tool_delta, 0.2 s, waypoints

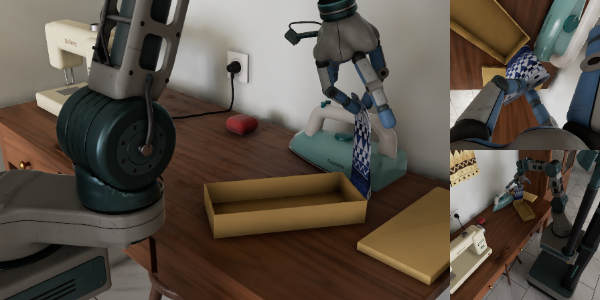R 233 275 828, 31 95 5, 94 -31 16, 1, tips 0 -9 157, 122 0 140, 0 11 157, -114 0 145. Camera 488, 0 40 92, 100 1 0

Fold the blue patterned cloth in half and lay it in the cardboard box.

R505469500501501499499t500507496i500500500m500493497r500500500
